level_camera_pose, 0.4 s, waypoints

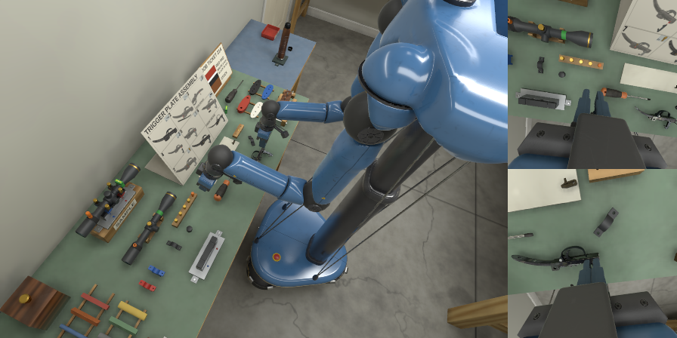R 169 1089 843, 0 100 0, 35 0 94, 5. L -64 957 536, -23 97 11, 40 -1 92, 12. Base. Camera 1150, 10 84 54, 99 -12 0
R542772461500600500535500594005 L484739384477597511540499592012 B500500500

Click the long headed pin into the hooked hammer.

R542775461500600500535500594000
